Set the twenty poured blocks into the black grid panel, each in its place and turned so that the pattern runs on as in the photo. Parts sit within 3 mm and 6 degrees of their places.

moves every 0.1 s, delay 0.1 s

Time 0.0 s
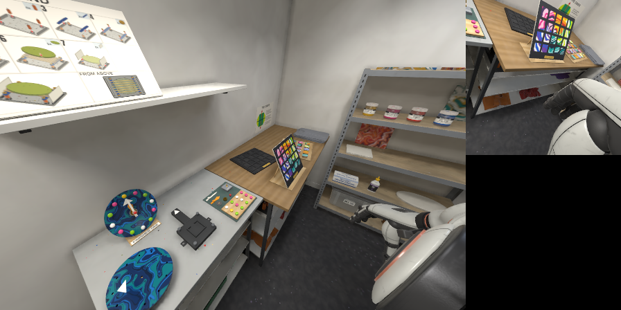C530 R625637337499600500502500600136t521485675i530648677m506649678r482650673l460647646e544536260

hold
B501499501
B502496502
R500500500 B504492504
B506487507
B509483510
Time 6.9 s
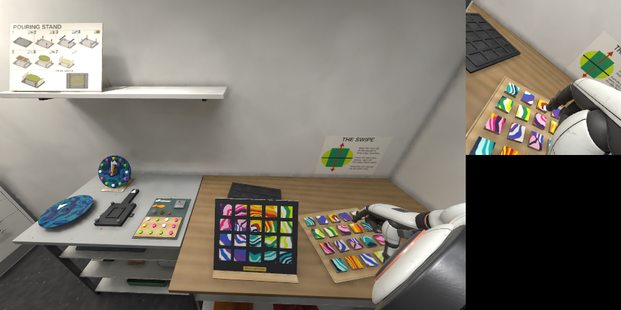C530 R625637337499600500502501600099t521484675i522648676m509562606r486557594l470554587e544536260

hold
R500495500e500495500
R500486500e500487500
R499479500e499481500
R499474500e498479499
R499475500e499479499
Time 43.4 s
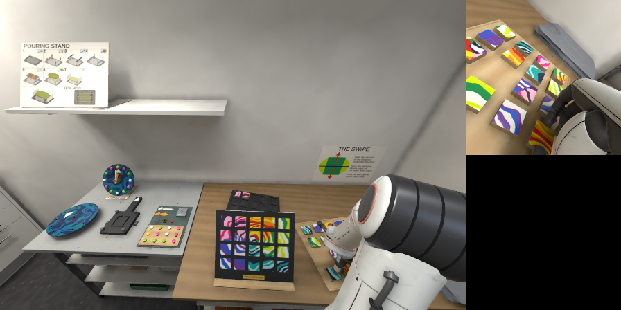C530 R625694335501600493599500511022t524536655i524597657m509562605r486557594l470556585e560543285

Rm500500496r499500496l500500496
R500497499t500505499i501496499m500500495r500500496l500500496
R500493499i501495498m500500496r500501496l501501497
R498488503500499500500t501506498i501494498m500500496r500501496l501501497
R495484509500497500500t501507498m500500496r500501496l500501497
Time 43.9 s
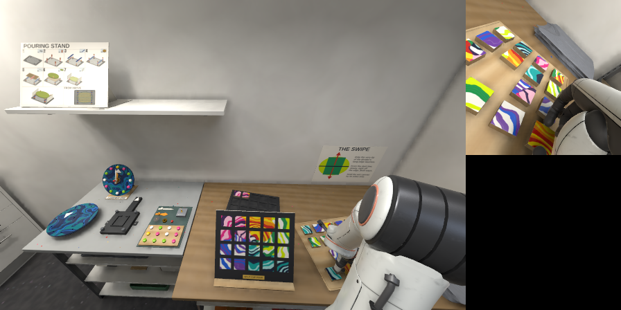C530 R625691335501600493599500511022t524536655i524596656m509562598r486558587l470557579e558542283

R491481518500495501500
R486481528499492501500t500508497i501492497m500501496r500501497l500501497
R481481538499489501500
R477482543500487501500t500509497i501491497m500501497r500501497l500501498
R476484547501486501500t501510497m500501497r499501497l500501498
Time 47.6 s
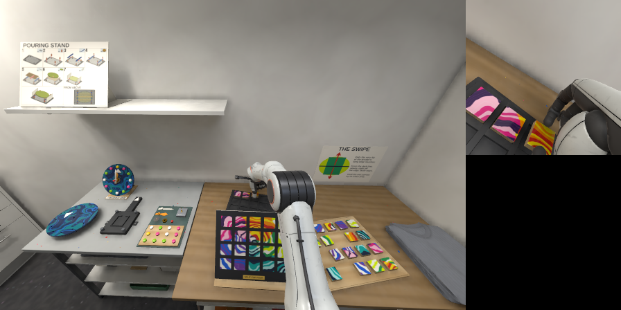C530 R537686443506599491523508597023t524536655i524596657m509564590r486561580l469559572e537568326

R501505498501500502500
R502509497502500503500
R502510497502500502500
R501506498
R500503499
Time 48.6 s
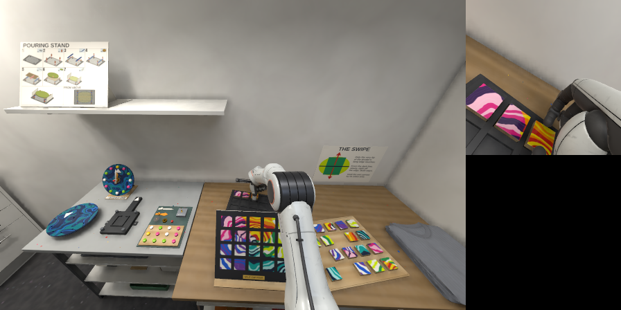C530 R537691443503600493522506597023t524536655i524596657m509564590r486561580l469559572e537569327

Rt500503499i500498499
Rt500500499i500501500
Rt500499500i500502500
Rt500498500i500503500
Rt500497500i500503500
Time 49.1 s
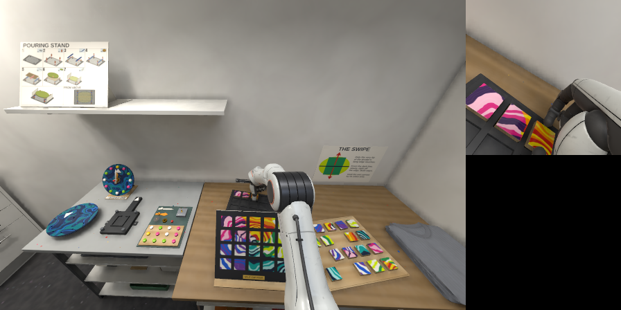C530 R537692444503600493522506597025t524535655i524598657m509564590r486561580l469559572e537570327

Rt500497500i500503500
Rt500499500m500498506r500498505l501497503
Ri499501500m500497510l501497508
Rm500498511r500496506l500498506
R501498499m500500508r500498507
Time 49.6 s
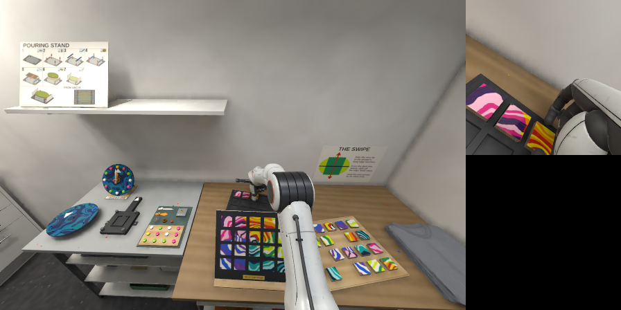C530 R537691444503600493522506597027t524532655i523601657m509561600r486558586l470556579e537570327

R501494499m500501505r500499506l500500502
R501489499r499501505l501500502
R506485496500499500500m500500502r500500503l501500502
R513484493500498500500r500500502l501500502
R524487488500497501500l500500503
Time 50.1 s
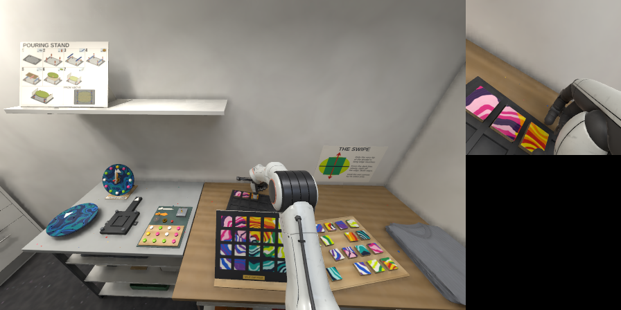C530 R539687443503600493521506598028t524532655i523601657m509562605r486557593l470556582e538568326

R533490483501495501500
R541494479501495501500l500500502
R545496476500495502500
R546498475500495502500
R546498476501495501500
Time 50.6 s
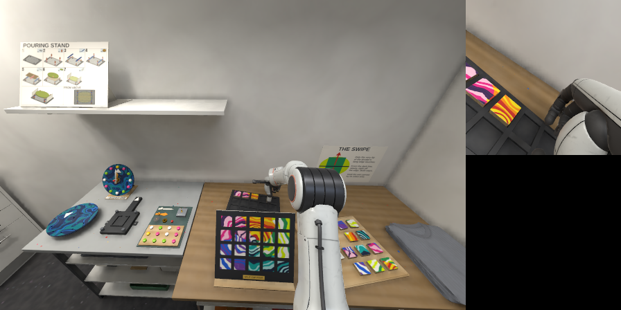C530 R559683433502600495512505599027t524533655i523601657m509562606r486557594l470556585e547560318

R545498475501495501500
R545499473500496501500
R545499472500497501500
R544500472500497501500
R545500471500497501500
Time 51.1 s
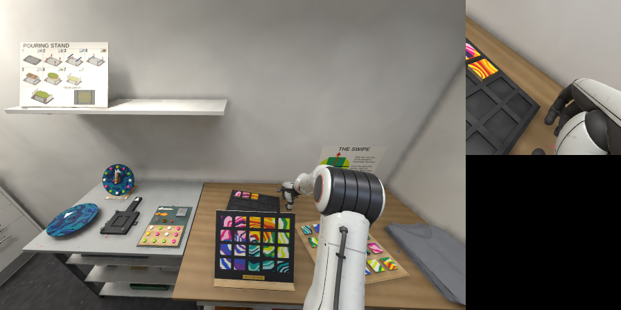C530 R585683418500600497504503600027t524533655i523601657m509562606r486557594l470556585e560555309

R544500472500497501500
R545501471500497501500
R544501470500497501500
R543501470501498501500
R544501470501498501500
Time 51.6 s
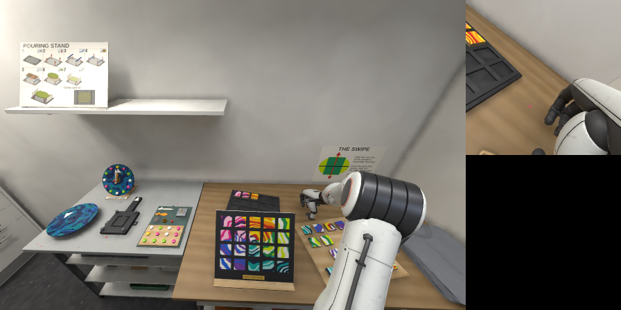C530 R609683403497600499499501600027t524533655i523601657m509562606r486557594l470556585e571555303

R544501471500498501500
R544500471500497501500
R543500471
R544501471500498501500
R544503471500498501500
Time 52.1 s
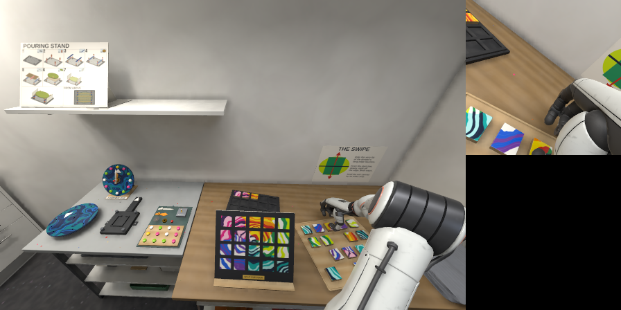C530 R633684388495600500494500600027t524533655i523601657m509562606r486557594l470556585e583558298

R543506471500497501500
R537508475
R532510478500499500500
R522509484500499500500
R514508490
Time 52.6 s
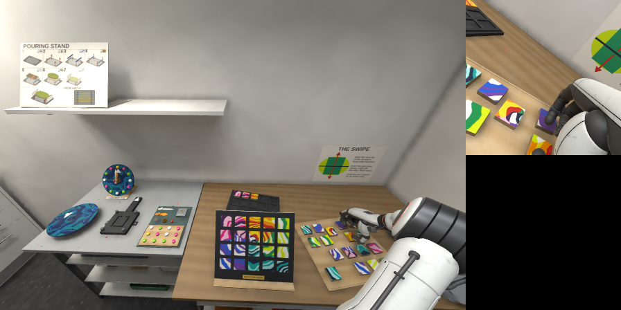C530 R651688376493600500491499600027t524533655i523601657m509562606r486557594l470556585e593565296

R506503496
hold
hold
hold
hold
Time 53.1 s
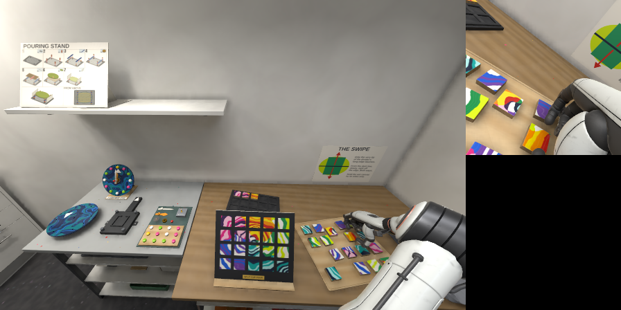C530 R654690374494600500491499600027t524533655i523601657m509562606r486557594l470556585e596567295

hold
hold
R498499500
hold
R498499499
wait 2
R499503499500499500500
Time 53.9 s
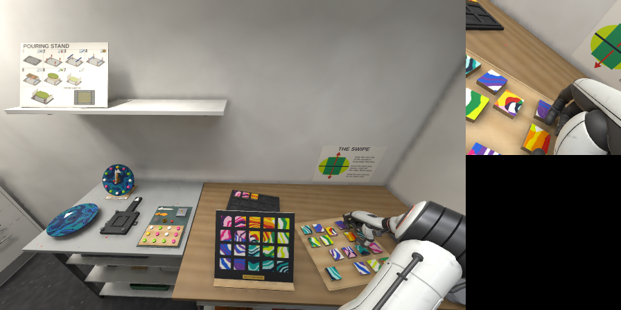C530 R654690374494600500491499600027t524533655i523601657m509562606r486557594l470556585e596567295

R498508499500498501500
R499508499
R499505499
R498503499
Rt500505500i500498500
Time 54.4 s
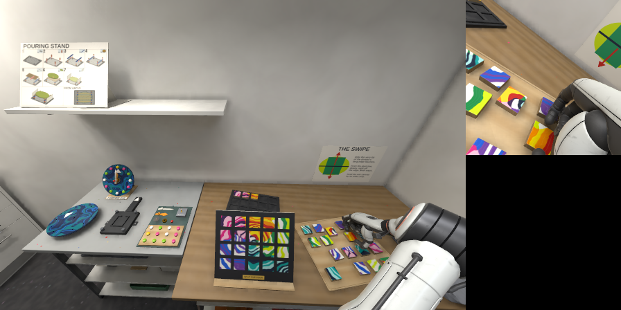C530 R653693374493600500489499599027t524533655i523601657m509562606r486557594l470556585e597569296

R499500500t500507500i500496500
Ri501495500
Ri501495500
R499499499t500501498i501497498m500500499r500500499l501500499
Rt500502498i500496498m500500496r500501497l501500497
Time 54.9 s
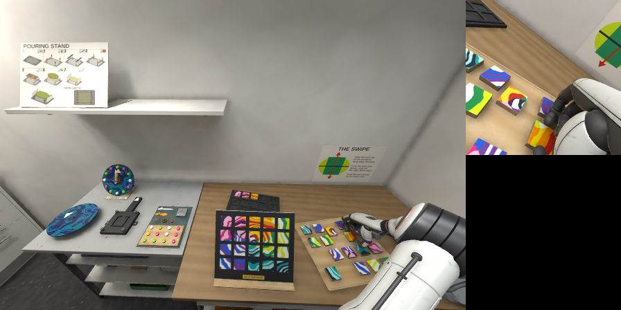C530 R653694375493600500489499599021t524537656i524597657m509562606r486557594l470556585e598569296

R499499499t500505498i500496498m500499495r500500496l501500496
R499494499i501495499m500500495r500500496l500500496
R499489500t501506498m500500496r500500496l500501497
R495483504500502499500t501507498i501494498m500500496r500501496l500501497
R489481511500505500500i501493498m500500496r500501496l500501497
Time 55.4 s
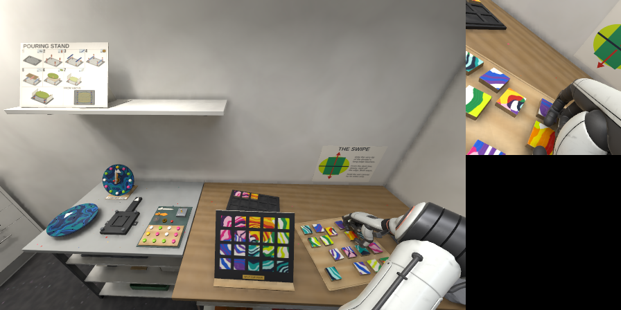C530 R653691375493600500489499599022t524536655i524597657m509562598r486557588l470556579e597568296

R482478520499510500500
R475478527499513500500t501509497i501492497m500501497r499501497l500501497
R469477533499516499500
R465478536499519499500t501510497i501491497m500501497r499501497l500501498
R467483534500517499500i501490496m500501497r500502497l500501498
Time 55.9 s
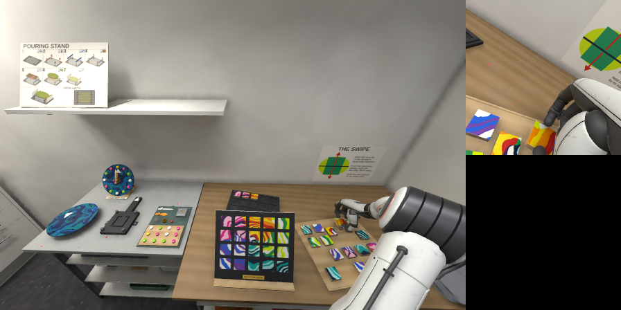C530 R639679390493600499517502599022t524537655i524597657m509563593r486559582l469558575e581557298

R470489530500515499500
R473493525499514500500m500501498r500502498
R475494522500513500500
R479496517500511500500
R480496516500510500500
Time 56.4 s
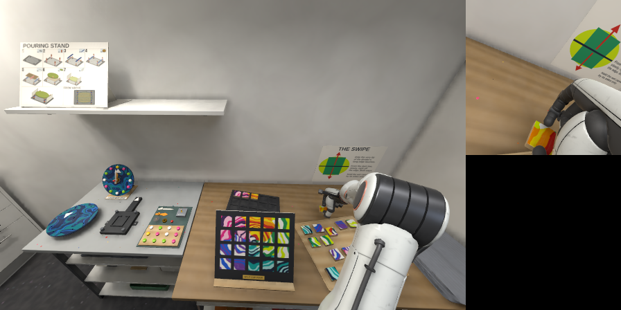C530 R626676403493600500540503592023t524536655i524597657m509564590r486561580l469559573e572554300

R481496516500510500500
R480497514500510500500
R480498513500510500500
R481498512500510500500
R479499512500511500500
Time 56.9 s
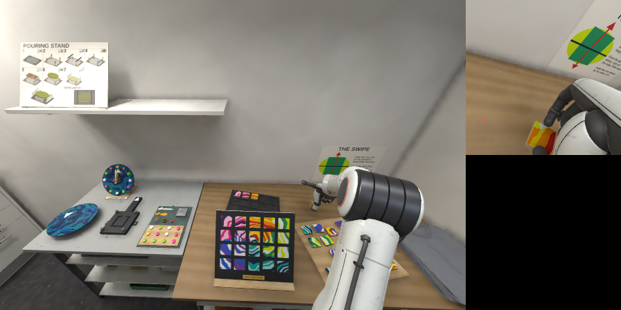C530 R616675411493600501556503583023t524536655i524597657m509564590r486561580l469559573e566553304

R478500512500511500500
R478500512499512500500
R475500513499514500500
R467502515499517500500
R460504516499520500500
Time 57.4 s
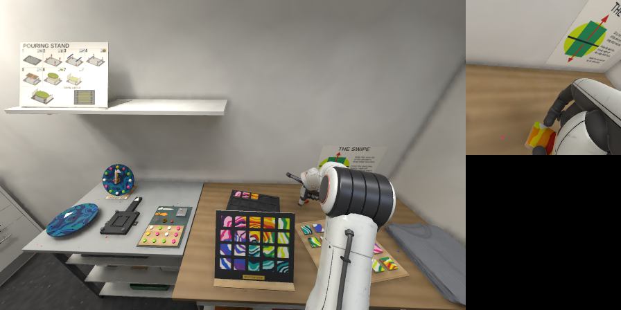C530 R604675418493600501574504567023t524536655i524597657m509564590r486561580l469559573e559554308

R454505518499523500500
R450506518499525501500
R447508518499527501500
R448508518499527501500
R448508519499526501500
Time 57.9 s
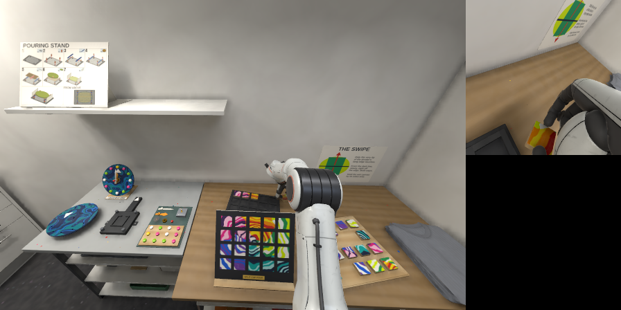C530 R575679429494600504598505521023t524536655i524597657m509564590r486561580l469559573e544565323

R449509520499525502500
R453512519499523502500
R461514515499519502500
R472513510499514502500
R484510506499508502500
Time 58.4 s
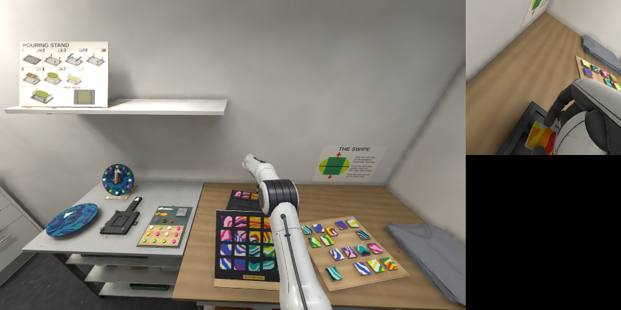C530 R553685439495600506598506481023t524536655i524597657m509564590r486561580l469559573e533587338

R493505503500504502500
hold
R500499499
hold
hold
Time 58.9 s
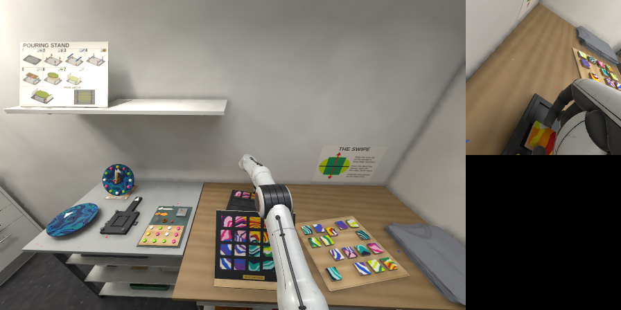C530 R551686440494600506597507478023t524536655i524597657m509564590r486561580l469559573e532591339

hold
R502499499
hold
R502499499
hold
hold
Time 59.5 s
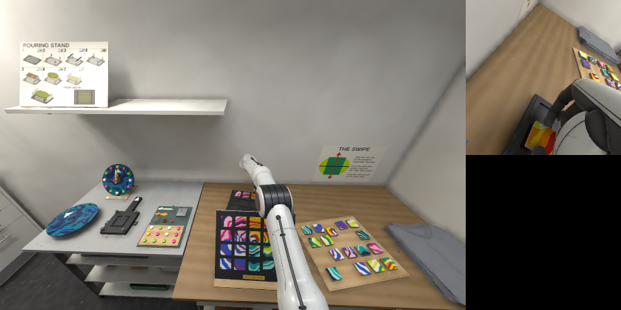C530 R551686440494600506597507478023t524536655i524597657m509564590r486561580l469559573e532591339

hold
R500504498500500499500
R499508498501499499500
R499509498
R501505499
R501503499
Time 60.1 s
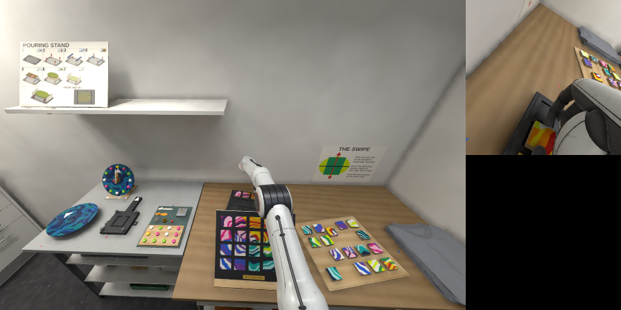C530 R551689439495600506597507479023t524536655i524597657m509564590r486561580l469559573e532591339

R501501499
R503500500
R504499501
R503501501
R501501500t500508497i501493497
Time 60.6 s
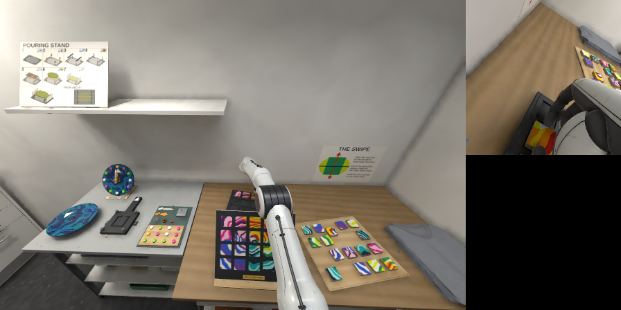C530 R552690440495600507597507479023t524536655i524597657m509564590r486561580l469559573e532592340

R501501499t500503499i500497499
Rt500499500i500501500
Ri500502500
Rt500498500i500503500
Rt500497500i500503500
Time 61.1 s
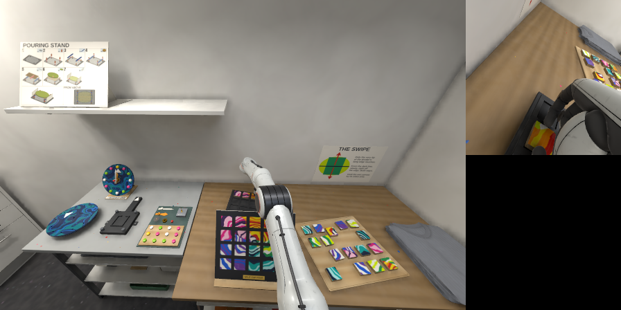C530 R552691440495600507597507479024t524535655i524598657m509564590r486561580l469559573e532593340

hold
Rm500499505r500499502l501498503
R500498499m500498510r500499505l500499505
R500494499m500498511r500498505l500499504
R501489498t499500500m500500508r500498509l501498508
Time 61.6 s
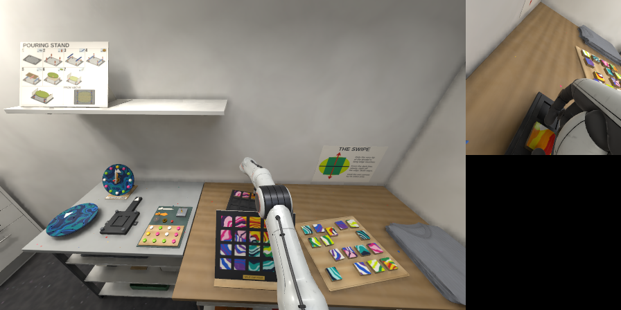C530 R552691440495600507597507479028t524533655i524600657m509563595r486560583l469557576e532593340

R505485495500496499500m500500505r500498507
R511482492500491499500m500500503r500499506l501499505
R520482488500485500500
R527484484499479500500m500500501r500500502
R534486481499474499500
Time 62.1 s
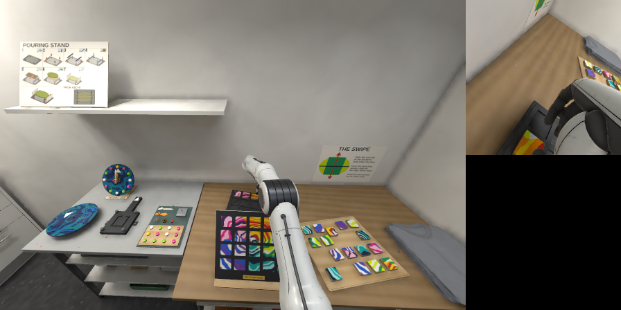C530 R558683436494600505600506496027t523533655i524600657m509562605r486557593l470555584e536576332

R537487480500470499500
R539487481500469499500
R539486483500469498500
R539485483500468498500
R537486483501470499500
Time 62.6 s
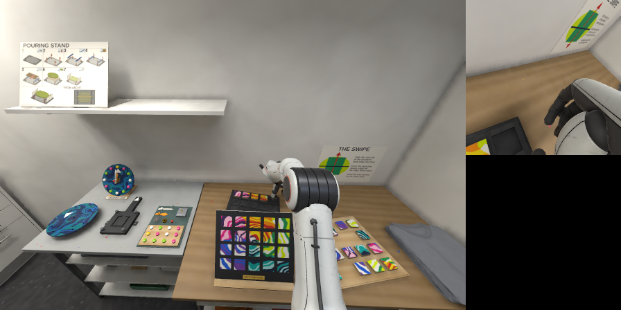C530 R576677428494600501588505546027t523533655i524600657m509562605r486557594l470555584e546560318

R532489484501476499500
R526492486501481499500
R522493487501482500500
R520495486500484500500
R518496486500487499500
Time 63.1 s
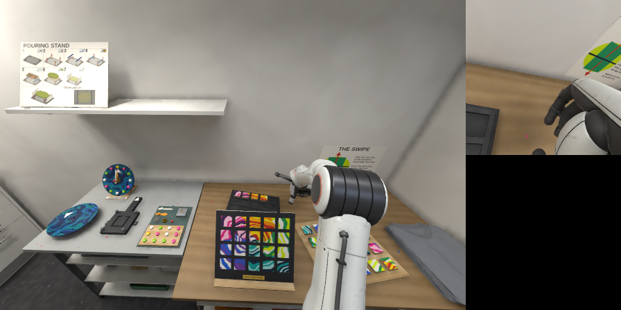C530 R592672420496600499558503581027t523533655i524600657m509562605r486557594l470555584e555552307

R515498486501488499500
R514499485501489500500
R514500483500489500500
R513501482500489500500
R512502481500489500500
